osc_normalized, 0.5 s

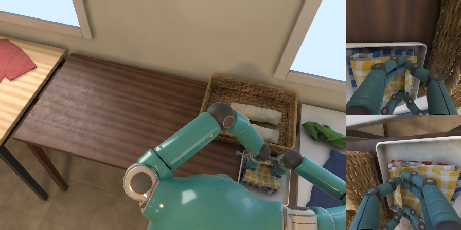R 405 -260 806, 31 2 -95, -95 1 -31, 0, tips 0 -12 145, 12 3 146, -12 3 146. L 408 -151 807, 31 -3 -95, 95 -3 31, 0, tips 0 11 144, 12 0 145, -12 -3 146. Base. Camera -293 60 2050, 57 14 -81, 25 -97 2

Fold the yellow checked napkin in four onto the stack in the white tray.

[0.026, -0.001, 0.005, 0.000, 0.000, 0.000, 0.60, 0.000, -0.054, 0.006, 0.000, 0.071, 0.004, 0.000, 0.076, 0.005, 0.024, 0.000, 0.004, 0.000, 0.000, 0.000, 0.62, 0.000, 0.046, 0.011, 0.000, -0.075, 0.003, 0.000, -0.067, 0.004, 0.000, 0.000, 0.000]
